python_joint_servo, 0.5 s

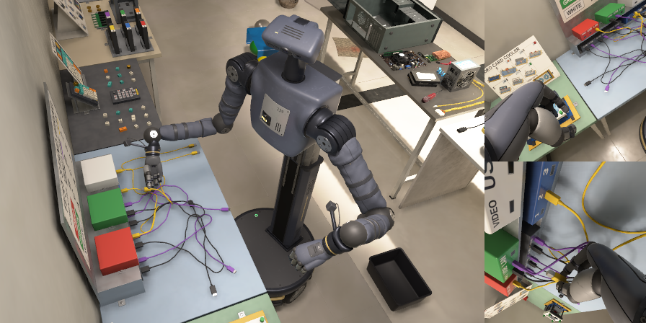R joints 1 13 20 92 64 -80 99, 512 -261 121, 53 84 2, 10 -4 -99, 0, tips 15 36 124, 16 57 126, 6 45 63, -10 43 56, -22 42 51. L joints -9 45 39 121 80 -98 -13, 368 398 294, -9 -17 -98, -90 44 0, 13, tips 15 -27 124, 15 -67 126, 7 -44 74, -10 -41 66, -21 -39 60. Torso joints 820. Base. Camera 961 713 1423, -47 -48 -74, -75 66 5
right.servo_j([0.016, 0.234, 0.348, 1.600, 1.121, -1.397, 1.725])
right.gripper.move(0.000)
right.move_thumb(0.015, 0.036, 0.124)
right.move_index(0.016, 0.057, 0.126)
right.move_middle(0.006, 0.045, 0.063)
right.move_ring(-0.010, 0.043, 0.056)
right.move_little(-0.022, 0.042, 0.051)
left.servo_j([-0.164, 0.785, 0.684, 2.109, 1.404, -1.703, -0.234])
left.gripper.move(0.013)
left.move_thumb(0.015, -0.027, 0.124)
left.move_index(0.015, -0.067, 0.126)
left.move_middle(0.007, -0.044, 0.074)
left.move_ring(-0.010, -0.041, 0.066)
left.move_little(-0.021, -0.039, 0.060)
torso.move(0.820)
base.move(0.000, 0.000, 0.000)

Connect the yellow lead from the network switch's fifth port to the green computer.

right.servo_j([0.215, 0.285, 0.253, 1.441, 1.008, -1.439, 1.858])
right.move_thumb(0.018, 0.053, 0.118)
right.move_index(0.019, 0.039, 0.119)
right.move_middle(0.006, 0.044, 0.063)
right.move_ring(-0.011, 0.043, 0.056)
right.move_little(-0.021, 0.041, 0.051)
left.servo_j([-0.165, 0.784, 0.687, 2.110, 1.405, -1.704, -0.235])
base.move(0.000, 0.000, 0.001)
